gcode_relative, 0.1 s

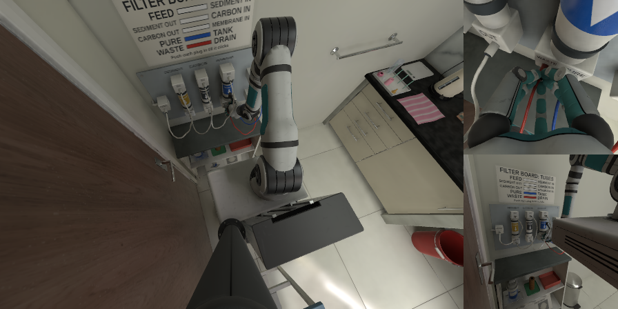R 614 -12 181, 71 29 -64, -22 -77 -60, 10, tips 0 -12 146, 12 -4 147, 7 10 146, -8 13 147, -14 -5 147. Base. Camera -5 169 1013, 34 -11 -93, -31 -95 0

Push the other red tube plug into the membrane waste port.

G91 G1 X0.0 Y0.0 Z0.0 A0.0 B0.0 C0.0 S0.0
M100 (thumb) 0.0 4.4 -2.9
M100 (index) -6.4 1.5 -4.8
M100 (middle) -4.3 -6.0 -3.7
M100 (ring) 4.0 -5.9 -3.8
M100 (little) 6.3 2.9 -3.8
